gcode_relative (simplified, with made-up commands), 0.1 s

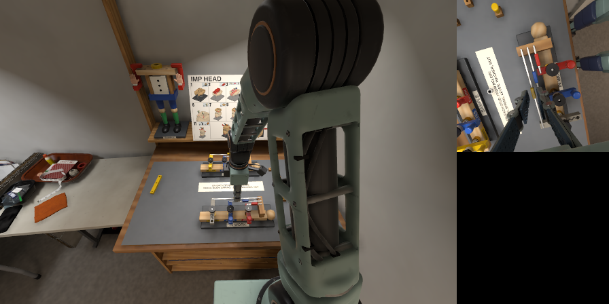R 401 90 981, -1 0 -100, -100 0 1, 19. Base. Camera 3 133 1587, 73 -2 -68, -2 -100 0

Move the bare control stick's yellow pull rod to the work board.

G91 G1 X-0.3 Y0.2 Z-0.6
